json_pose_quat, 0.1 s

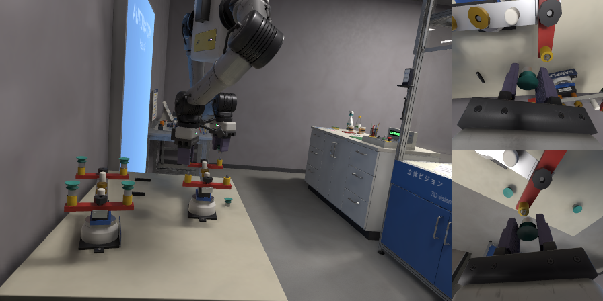R 27 101 217, 0 0 -100, 34 -94 0, 30. L 231 275 211, 0 0 -100, 57 82 0, 30. Base. Camera 599 1258 439, -45 -87 -18, -89 44 10
{"right": {"position": [0.027, 0.101, 0.217], "rotation": [0.001, 0.985, 0.173, 0.001], "gripper": 0.030}, "left": {"position": [0.231, 0.275, 0.211], "rotation": [0.001, -0.300, -0.954, 0.001], "gripper": 0.030}, "base": [0.000, 0.000, 0.000]}

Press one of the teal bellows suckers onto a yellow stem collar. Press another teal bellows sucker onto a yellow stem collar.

{"right": {"position": [0.028, 0.107, 0.222], "rotation": [0.000, 0.985, 0.173, 0.002], "gripper": 0.000}, "left": {"position": [0.231, 0.302, 0.220], "rotation": [0.000, -0.300, -0.954, 0.001], "gripper": 0.000}}
